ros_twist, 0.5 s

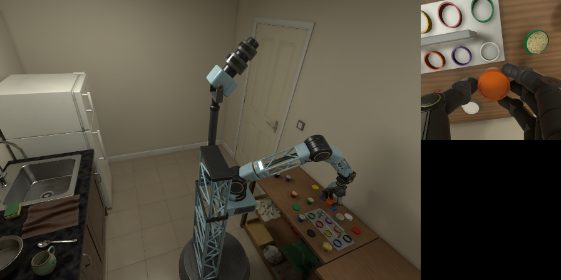R 812 -106 129, 1 1 -100, 9 100 1, 51, tips 0 -33 175, 30 27 178, 0 41 178, -30 24 177. Base. Camera -406 -870 1261, 25 81 -53, 96 -25 7

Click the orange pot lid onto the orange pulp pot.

twist: {linear: {x: -0.030, y: -0.229, z: 0.023}, angular: {x: 0.00, y: 0.00, z: 0.00}}
gripper: {position: 0.036}
thumb: {thumb_x: 0.000, thumb_y: 0.000, thumb_z: 0.000}
index: {index_x: 0.000, index_y: 0.000, index_z: 0.000}
middle: {middle_x: 0.000, middle_y: 0.000, middle_z: 0.000}
ring: {ring_x: 0.000, ring_y: 0.000, ring_z: 0.000}
cmd_vel: {linear: {x: 0.000, y: 0.000}, angular: {z: 0.000}}
